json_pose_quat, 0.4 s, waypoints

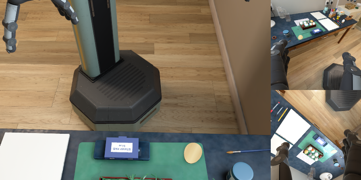R 312 -444 1042, 0 0 -100, 0 100 0, 126, tips 0 -75 145, 23 74 147, 0 74 147, -23 74 147. L 469 67 1001, 11 -87 -49, -99 -15 5, 126, tips 0 76 145, 23 -74 147, 0 -74 147, -23 -74 147. Camera 781 -625 1418, -43 43 -79, 71 70 0
{"right": {"position": [0.312, -0.444, 1.042], "rotation": [0.001, 0.000, -1.000, -0.001], "gripper": 0.126, "thumb": [0.000, -0.075, 0.145], "index": [0.023, 0.074, 0.147], "middle": [0.000, 0.074, 0.147], "ring": [-0.023, 0.074, 0.147]}, "left": {"position": [0.469, 0.067, 1.001], "rotation": [0.345, 0.661, -0.553, 0.371], "gripper": 0.126, "thumb": [0.000, 0.076, 0.145], "index": [0.023, -0.074, 0.147], "middle": [0.000, -0.074, 0.147], "ring": [-0.023, -0.074, 0.147]}}

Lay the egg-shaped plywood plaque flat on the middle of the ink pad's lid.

{"right": {"position": [0.312, -0.444, 1.081]}, "left": {"position": [0.469, 0.067, 1.039], "rotation": [0.345, 0.661, -0.553, 0.372]}}
